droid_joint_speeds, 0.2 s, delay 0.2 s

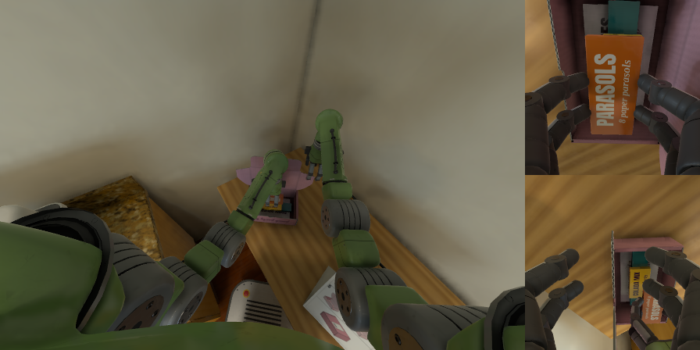R joints -8 24 46 42 59 -146 -116, 609 -127 244, -2 0 -100, -100 -4 2, 64, tips 19 -40 147, 18 40 147, -18 40 146, -18 -40 146. L joints -21 5 38 64 51 -136 -105, 508 31 136, 0 0 -100, 100 5 0, 45, tips 19 31 146, 18 -30 146, -18 -30 146, -18 31 146. Torso joints 816. Base. Camera 108 11 854, 58 10 -81, 16 -99 0

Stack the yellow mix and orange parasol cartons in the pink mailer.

[0.00, 0.02, -0.03, -0.01, -0.01, 0.01, -0.01, 0.49, 0.000, 0.000, 0.000, 0.000, 0.000, 0.000, 0.000, 0.000, 0.000, 0.000, 0.000, 0.000, 0.03, 0.27, -0.48, -0.13, -0.39, 0.55, -0.47, 0.76, 0.000, 0.000, 0.000, 0.000, 0.000, 0.000, 0.000, 0.000, 0.000, 0.000, 0.000, 0.000, 0.000, 0.000, 0.000, 0.00]
